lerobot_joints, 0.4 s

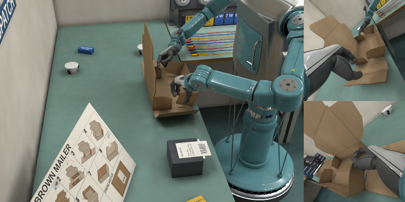R joints 4 54 -28 101 141 -25 -9, 427 -189 832, -1 99 -17, 98 -3 -21, 0, tips 33 78 94, 29 107 123, 6 40 64. L joints 69 52 -71 102 98 -48 -37, 492 146 887, 4 -17 -98, -29 94 -17, 37, tips 15 -22 124, 21 -73 125, 4 -75 125. Torso joints 271. Base. Camera 915 1273 1753, -21 -78 -59, -96 27 -1
{"right_j1.pos": 4.3, "right_j2.pos": 54.2, "right_j3.pos": -27.8, "right_j4.pos": 101.1, "right_j5.pos": 141.1, "right_j6.pos": -25.4, "right_j7.pos": -9.1, "right_grip.pos": 0, "right_thumb_x.pos": 32.6, "right_thumb_y.pos": 77.9, "right_thumb_z.pos": 94.1, "right_index_x.pos": 29.3, "right_index_y.pos": 107.2, "right_index_z.pos": 122.6, "right_middle_x.pos": 5.6, "right_middle_y.pos": 39.9, "right_middle_z.pos": 63.8, "left_j1.pos": 69.2, "left_j2.pos": 52.5, "left_j3.pos": -70.7, "left_j4.pos": 101.8, "left_j5.pos": 98.2, "left_j6.pos": -48.4, "left_j7.pos": -36.8, "left_grip.pos": 39, "left_thumb_x.pos": 15.0, "left_thumb_y.pos": -21.5, "left_thumb_z.pos": 124.2, "left_index_x.pos": 21.0, "left_index_y.pos": -73.2, "left_index_z.pos": 124.9, "left_middle_x.pos": 4.2, "left_middle_y.pos": -74.8, "left_middle_z.pos": 125.1, "t1.pos": 271.0, "forward.pos": 0.0, "left.pos": 0.0, "turn_left.pos": 0.0}

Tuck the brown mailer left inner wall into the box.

{"right_j1.pos": 5.8, "right_j2.pos": 54.5, "right_j3.pos": -29.3, "right_j4.pos": 99.7, "right_j5.pos": 140.9, "right_j6.pos": -25.1, "right_j7.pos": -7.2, "right_grip.pos": 0, "right_thumb_x.pos": 33.4, "right_thumb_y.pos": 78.1, "right_thumb_z.pos": 95.0, "right_index_x.pos": 19.8, "right_index_y.pos": 123.5, "right_index_z.pos": 114.1, "right_middle_x.pos": 5.5, "right_middle_y.pos": 39.9, "right_middle_z.pos": 63.7, "left_j1.pos": 61.9, "left_j2.pos": 57.8, "left_j3.pos": -65.0, "left_j4.pos": 88.0, "left_j5.pos": 118.4, "left_j6.pos": -55.5, "left_j7.pos": -69.4, "left_grip.pos": 43, "left_thumb_x.pos": 14.9, "left_thumb_y.pos": -19.1, "left_thumb_z.pos": 124.5, "left_index_x.pos": 21.2, "left_index_y.pos": -74.3, "left_index_z.pos": 125.0, "left_middle_x.pos": 4.2, "left_middle_y.pos": -75.3, "left_middle_z.pos": 125.3, "t1.pos": 270.7, "forward.pos": 0.1, "left.pos": 0.0, "turn_left.pos": 0.0}
